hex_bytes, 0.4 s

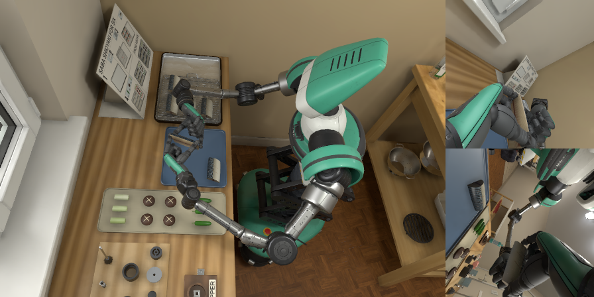R -6 1011 671, -33 15 -93, 93 -11 -35, 71, tips 15 -12 123, 16 103 125, 6 44 75, -10 40 66, -22 39 60. L -23 992 662, 30 -9 95, 94 -15 -31, 64, tips 15 8 124, 15 -97 126, 6 -45 63, -11 -43 56, -22 -42 51. Base. Camera 1191, 10 84 54, 99 -12 0

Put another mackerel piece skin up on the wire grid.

80080080080080080067780087580F7F17868158008008008008008008008008008008008008008008007D3800800800800800800800800800800800800800800800800800800
